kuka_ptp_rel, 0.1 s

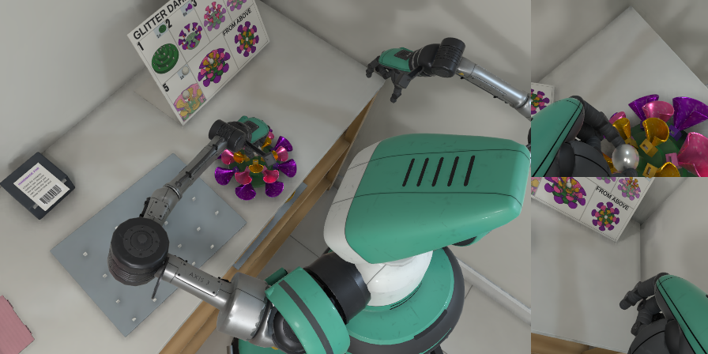R joints 104 103 -65 138 -91 80 -143, 388 -331 1032, -1 -1 -100, 100 -1 -1, 52, tips 15 1 125, 15 92 126, 6 43 74, -10 40 66, -22 39 59. L joints 118 37 -112 109 102 -38 -3, 476 -14 890, 0 -1 -100, -35 94 -1, 12, tips 15 -29 124, 15 -66 125, 6 -45 62, -10 -42 56, -22 -41 51. Torso joints 189. Camera 27 384 1938, 31 -32 -89, -59 -80 8

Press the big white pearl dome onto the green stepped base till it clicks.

L: PTP_REL {A1 -0.25, A2 -0.06, A3 -0.13, A4 -0.05, A5 -0.29, A6 0.23, A7 0.06}
L: GRIP(0.0)
